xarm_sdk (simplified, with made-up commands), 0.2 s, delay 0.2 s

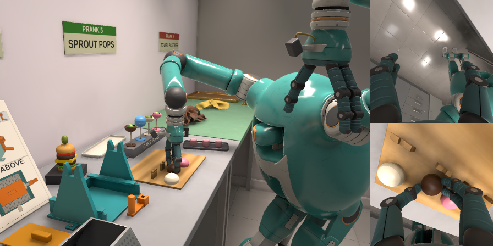R 447 -92 879, 0 0 -100, -8 -100 0, 37, tips 0 -28 145, 12 27 146, -12 27 146. L 345 398 1166, 0 0 -100, 0 -100 0, 126, tips 0 75 145, 12 -74 147, -12 -74 147. Base. Camera 758 812 1283, -35 -90 -26, -94 35 3
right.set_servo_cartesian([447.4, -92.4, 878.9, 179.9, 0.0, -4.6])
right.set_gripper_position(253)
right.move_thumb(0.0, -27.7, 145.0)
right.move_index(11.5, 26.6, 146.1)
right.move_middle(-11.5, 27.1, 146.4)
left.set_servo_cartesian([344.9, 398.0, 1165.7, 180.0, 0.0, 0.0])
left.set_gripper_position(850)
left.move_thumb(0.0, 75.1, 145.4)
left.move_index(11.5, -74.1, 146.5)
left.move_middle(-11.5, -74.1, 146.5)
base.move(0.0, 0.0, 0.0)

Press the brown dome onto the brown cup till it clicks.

right.set_servo_cartesian([450.7, -101.0, 919.4, 179.9, 0.0, -4.6])
right.set_gripper_position(152)
right.move_thumb(0.0, -17.8, 142.4)
right.move_index(11.5, 18.8, 144.2)
right.move_middle(-11.5, 18.3, 144.5)
left.set_servo_cartesian([345.0, 398.0, 1165.8, 180.0, 0.0, 0.0])
base.move(-0.1, -0.1, 0.0)
